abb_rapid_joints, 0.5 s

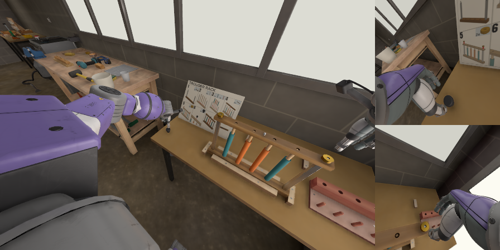R joints 124 36 -116 100 70 -84 105, 532 -191 377, 0 0 -100, 76 -65 0, 44, tips 15 17 124, 24 76 125, 6 76 126, -10 40 66. L joints 74 56 -100 60 46 -48 95, 497 526 87, 0 0 -100, -50 -86 0, 50, tips 15 -14 124, 24 -79 125, 6 -80 125, -10 -40 66. Torso joints 526. Base. Head 37 44. Camera 86 49 666, 58 43 -70, 60 -80 0
T_ROB_R: MoveAbsJ [123.6,36.5,-115.5,100.0,69.7,-83.8,104.5], vmax, fine, tool0;
T_ROB_R: g_MoveTo 44.4;
T_ROB_R: Set_thumb [15.2,16.8,124.0];
T_ROB_R: Set_index [23.9,76.1,125.3];
T_ROB_R: Set_middle [6.4,76.4,125.8];
T_ROB_R: Set_ring [-10.0,40.3,65.7];
T_ROB_L: MoveAbsJ [74.5,55.6,-100.4,59.8,46.3,-47.9,94.7], vmax, fine, tool0;
T_ROB_L: g_MoveTo 50.1;
T_ROB_L: Set_thumb [15.3,-14.4,124.4];
T_ROB_L: Set_index [23.6,-79.3,125.3];
T_ROB_L: Set_middle [6.2,-79.7,125.0];
T_ROB_L: Set_ring [-9.9,-40.4,65.7];
Set_torso [526.0];
Set_base [0.0,0.0,0.0];
Set_head [36.6,44.1];

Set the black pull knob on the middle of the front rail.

T_ROB_R: MoveAbsJ [123.5,36.4,-115.5,99.9,69.7,-83.7,104.5], vmax, fine, tool0;
T_ROB_R: g_MoveTo 45.1;
T_ROB_R: Set_thumb [15.4,16.8,123.9];
T_ROB_R: Set_index [23.8,75.6,125.2];
T_ROB_R: Set_middle [6.5,76.3,125.8];
T_ROB_R: Set_ring [-10.0,41.0,65.0];
T_ROB_L: MoveAbsJ [73.1,52.5,-103.1,54.6,47.1,-44.0,96.3], vmax, fine, tool0;
T_ROB_L: g_MoveTo 50.4;
T_ROB_L: Set_thumb [15.4,-14.1,124.4];
T_ROB_L: Set_index [23.6,-79.5,125.3];
T_ROB_L: Set_middle [6.2,-79.7,124.9];
T_ROB_L: Set_ring [-9.9,-40.2,65.6];
Set_base [-0.1,0.0,0.0];
